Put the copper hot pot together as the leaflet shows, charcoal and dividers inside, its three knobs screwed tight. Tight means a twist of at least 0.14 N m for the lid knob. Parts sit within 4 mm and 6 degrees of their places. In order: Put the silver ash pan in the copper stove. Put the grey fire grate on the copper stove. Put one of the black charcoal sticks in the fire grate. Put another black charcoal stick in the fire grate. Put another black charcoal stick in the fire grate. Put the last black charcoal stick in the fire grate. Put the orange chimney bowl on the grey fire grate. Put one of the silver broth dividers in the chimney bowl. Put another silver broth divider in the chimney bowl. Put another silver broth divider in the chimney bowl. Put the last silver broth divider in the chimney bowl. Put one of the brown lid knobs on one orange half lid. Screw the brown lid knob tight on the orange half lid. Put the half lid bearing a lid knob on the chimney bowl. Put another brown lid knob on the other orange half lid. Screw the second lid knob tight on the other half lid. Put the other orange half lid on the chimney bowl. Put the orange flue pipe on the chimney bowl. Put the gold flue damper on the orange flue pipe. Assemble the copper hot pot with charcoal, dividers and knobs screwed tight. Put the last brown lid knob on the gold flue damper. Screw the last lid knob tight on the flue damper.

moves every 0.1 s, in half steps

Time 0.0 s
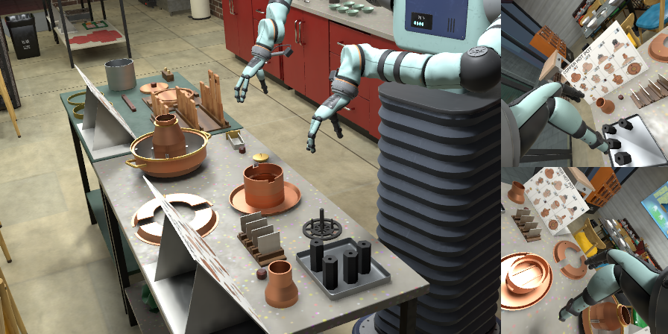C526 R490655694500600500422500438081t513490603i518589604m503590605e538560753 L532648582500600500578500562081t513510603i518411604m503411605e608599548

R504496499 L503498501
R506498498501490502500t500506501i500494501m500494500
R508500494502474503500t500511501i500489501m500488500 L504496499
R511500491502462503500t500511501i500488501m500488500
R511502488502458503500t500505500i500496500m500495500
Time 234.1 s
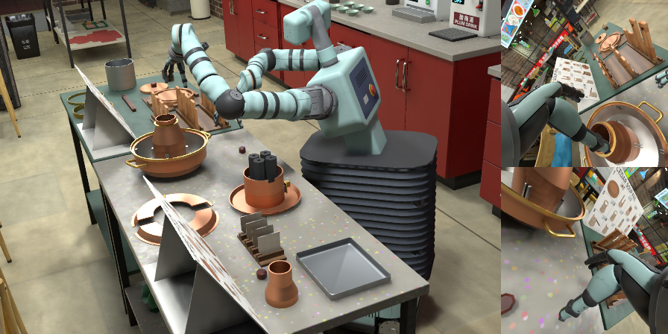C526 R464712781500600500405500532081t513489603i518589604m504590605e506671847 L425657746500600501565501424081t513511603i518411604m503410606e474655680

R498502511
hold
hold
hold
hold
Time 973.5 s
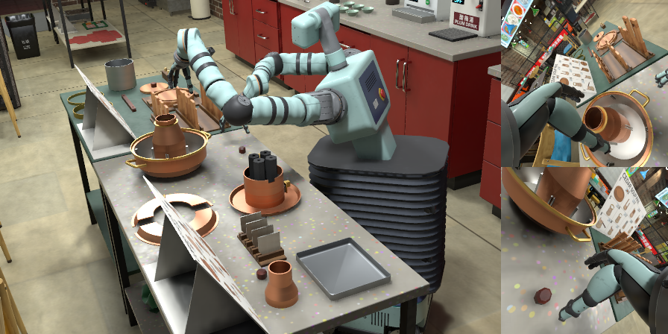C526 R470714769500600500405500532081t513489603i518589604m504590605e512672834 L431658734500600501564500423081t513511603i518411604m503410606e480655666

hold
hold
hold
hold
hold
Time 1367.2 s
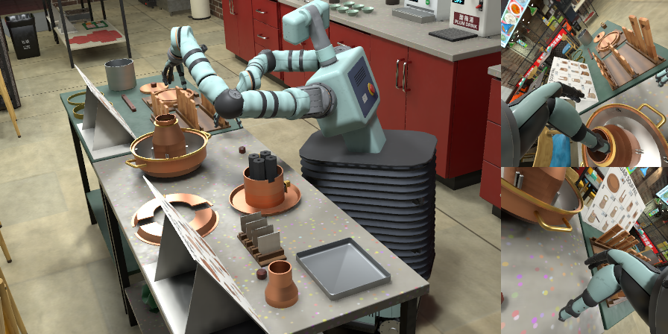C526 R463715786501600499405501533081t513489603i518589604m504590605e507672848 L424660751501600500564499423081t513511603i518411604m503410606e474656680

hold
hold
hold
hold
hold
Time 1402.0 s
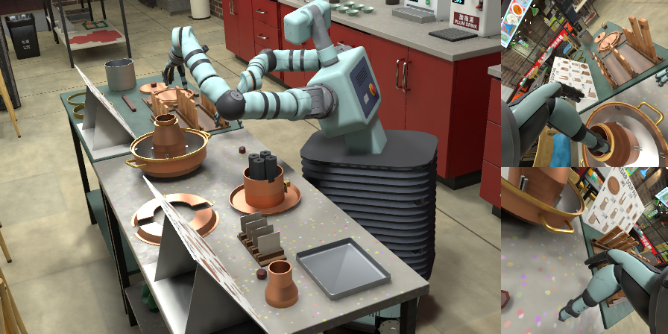C526 R464714784500600500405500532081t513489603i518589604m504590605e507672849 L425660749501600501565500424081t513511603i518411604m503410606e474656680

hold
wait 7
B499501500
B492508500
B482518501
B475526502
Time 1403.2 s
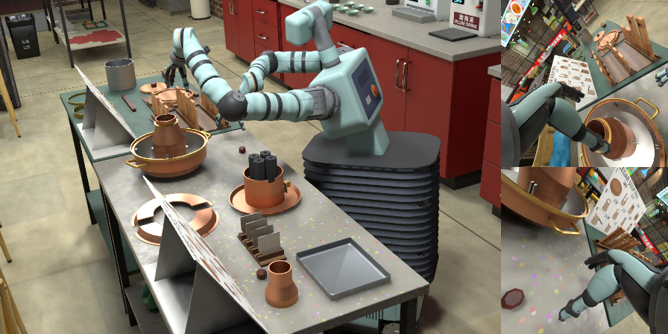C526 R467715778500600499405501532081t513489603i518589604m504590605e509672843 L428660743501600500565499424081t513511603i518411604m503410606e477656675

B474527502
B480521501
B491510500
hold
hold
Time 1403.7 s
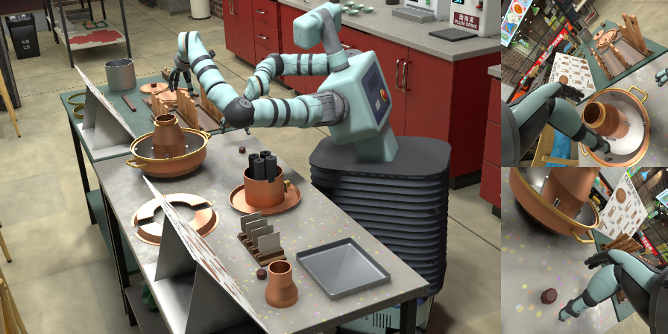C526 R470715768500600500405500532081t513489603i518589604m504590605e513673833 L431660733501600500565500424081t513511603i518411604m503410606e481656664

hold
hold
hold
hold
hold
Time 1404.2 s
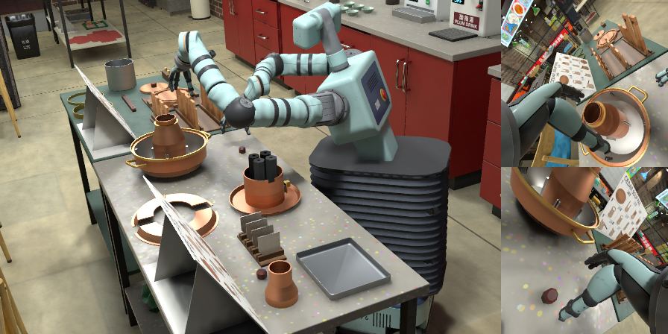C526 R470714767500600500405500532081t513489603i518589604m504590605e513672832 L431660731501600501565500424081t513511603i518411604m503410606e481656663

hold
hold
hold
hold
hold
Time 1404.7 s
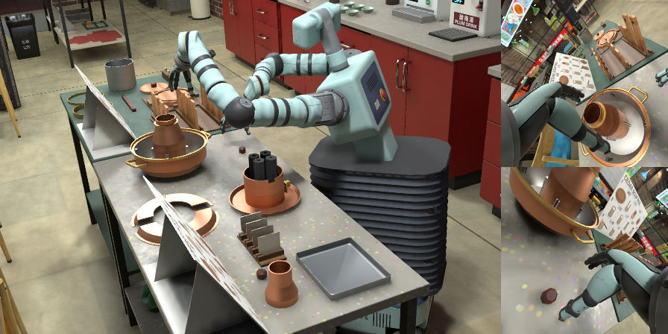C526 R470714767500600500405500532081t513489603i518589604m504590605e513672832 L431660732500600501565500424081t513511603i518411604m503410606e481656663

B501499500
B507493500
B517483500
B524476499
B525475499
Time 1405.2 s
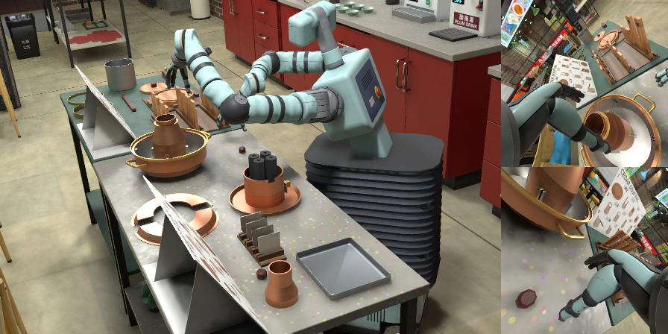C526 R467714776500600500405500532081t513489603i518589604m504590605e509673841 L428660740501600501565500424081t513511603i518411604m503410606e477656673

B519481499
hold
hold
hold
hold
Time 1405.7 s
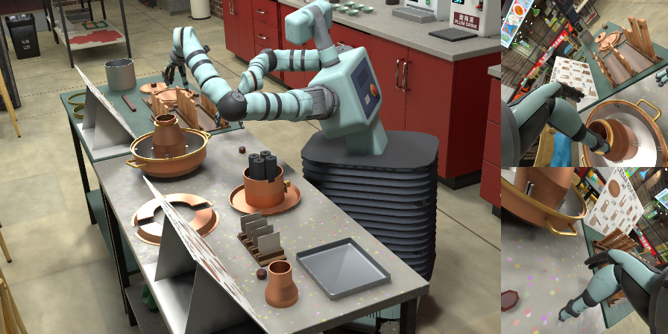C526 R465714781500600500405500532081t513489603i518589604m504590605e507672847 L426659745500600501565501424081t513511603i518411604m503410606e475656678

hold
hold
hold
hold
hold
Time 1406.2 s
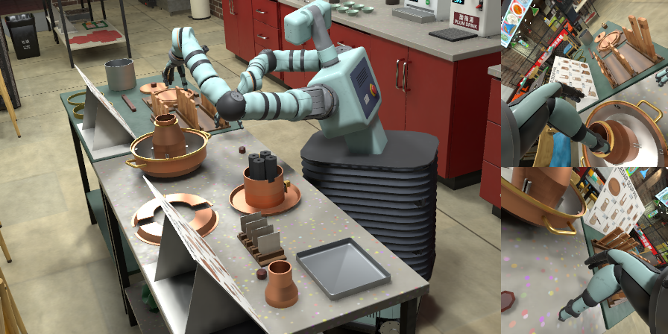C526 R464714782500600500405500532081t513489603i518589604m504590605e507672847 L425660747500600501565500424081t513511603i518411604m503410606e475656679

hold
hold
hold
hold
hold
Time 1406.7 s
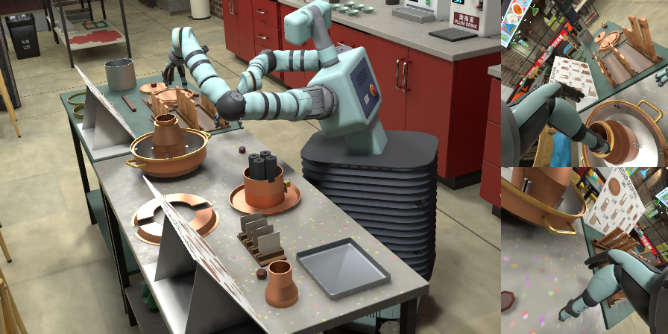C526 R464714782500600500405500532081t513489603i518589604m504590605e507672847 L425660747501600501565500424081t513511603i518411604m503410606e475656679

hold
hold
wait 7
B499501500
B492508500
B482518500
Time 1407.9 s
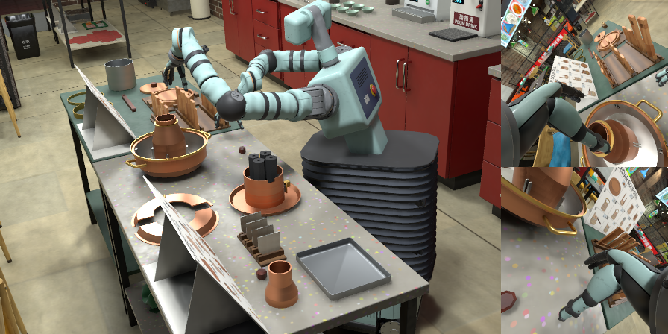C526 R465715781500600499405501532081t513489603i518589604m504590605e507672845 L425660746501600500565499424081t513511603i518411604m503410606e476656676

B476523500
B479520500
B489511500
hold
hold
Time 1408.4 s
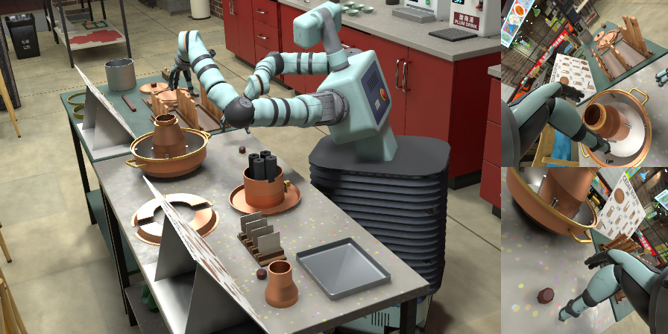C526 R470714768500600501405499532081t513489603i518589604m504590605e512673835 L431659732500600501565501424081t513511603i518411604m503410606e480656667

hold
hold
hold
hold
hold
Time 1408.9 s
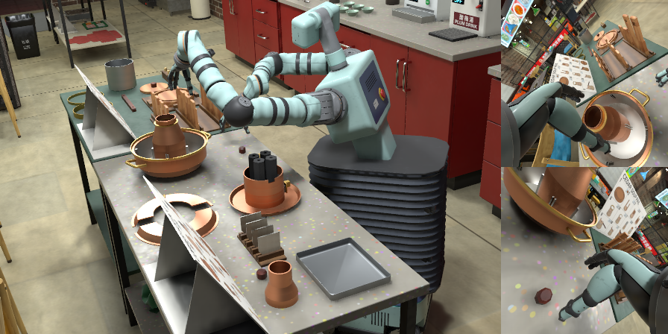C526 R470714769500600500405500532081t513489603i518589604m504590605e512672835 L431660734500600501565500424081t513511603i518411604m503410606e480656666

hold
hold
hold
L504496499
hold
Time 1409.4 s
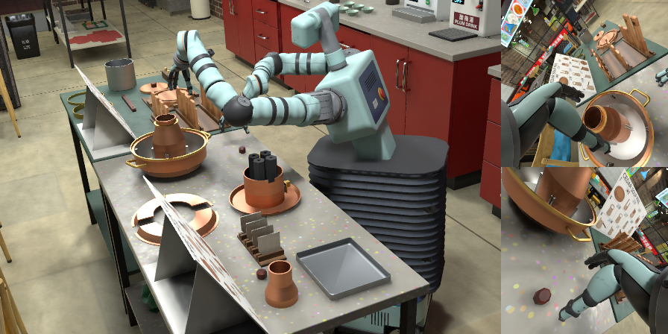C526 R470714770500600500405500532081t513489603i518589604m504590605e512672835 L430660735500600501565500424081t513511603i518411604m503410606e480656666

B502498500
B511490499
B521482498
B524478498
B519482498
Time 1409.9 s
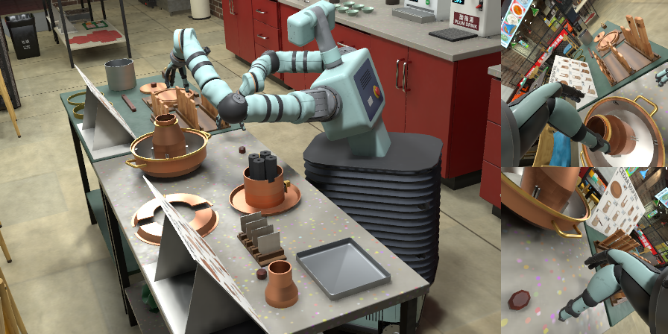C526 R465715780500600500405500533081t513489603i518589604m504590605e508673845 L426660745501600500564500423081t513511603i518411604m503410606e475656677

B510491499
hold
hold
hold
hold
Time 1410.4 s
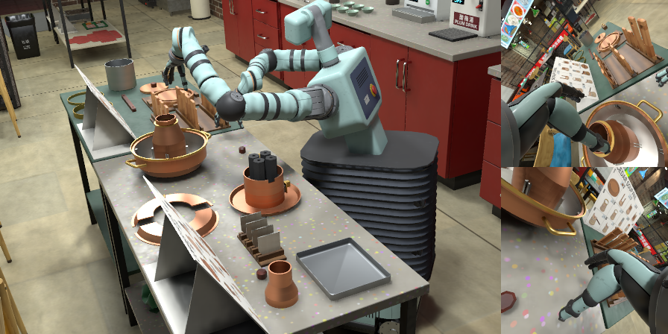C526 R464714782500600500405500533081t513489603i518589604m504590605e507672847 L425659747500600501564501423081t513511603i518411604m503410606e474656679

hold
hold
hold
hold
hold
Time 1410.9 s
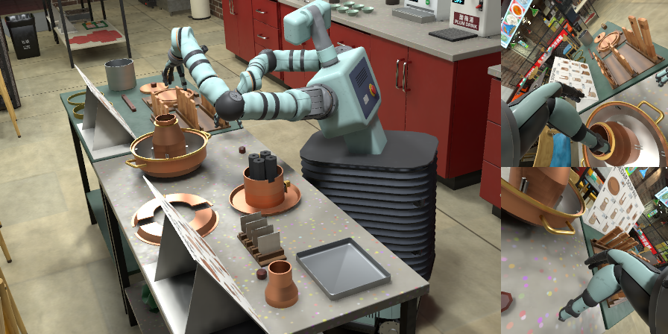C526 R464714783500600500405500533081t513489603i518589604m504590605e507672847 L425660748500600501564500423081t513511603i518411604m503410606e474656679

hold
hold
hold
hold
hold
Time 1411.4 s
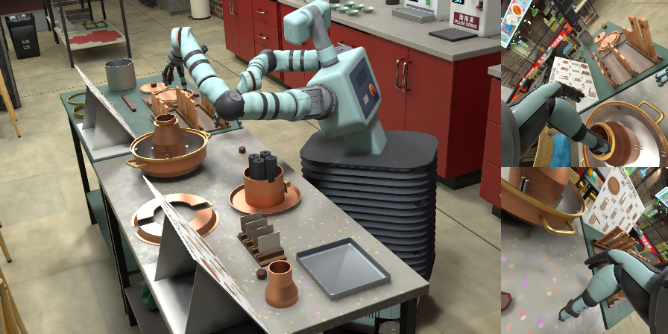C526 R464714783500600500405500533081t513489603i518589604m504590605e507672848 L425660748501600501564500423081t513511603i518411604m503410606e474656679

hold
hold
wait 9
B497503500
B489512501
B479521503
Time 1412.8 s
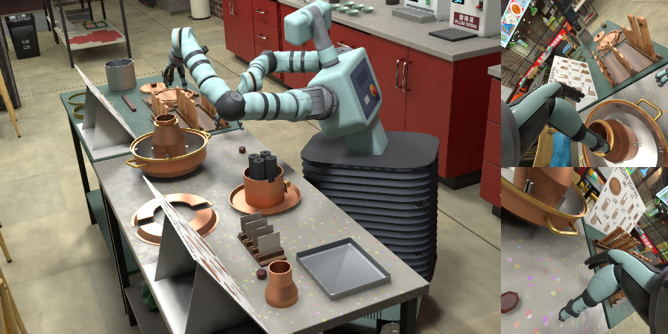C526 R465715779500600499405501532081t513489603i518589604m504590605e508672844 L426660745501600500564499423081t513511603i518411604m503410606e475656676

B476525503
B480521503
B489511502
hold
hold
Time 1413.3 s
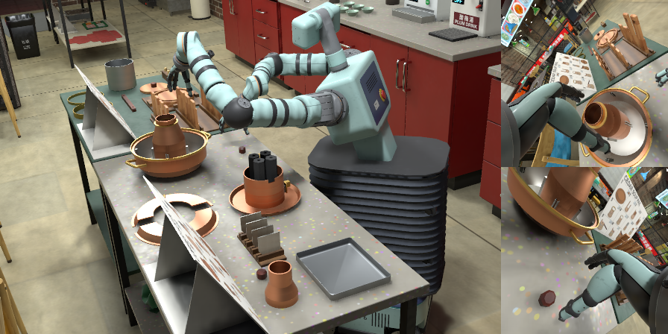C526 R469714768500600500405500532081t513489603i518589604m504590605e512673833 L430660733501600500565500424081t513511603i518411604m503410606e479656665

hold
hold
hold
hold
hold
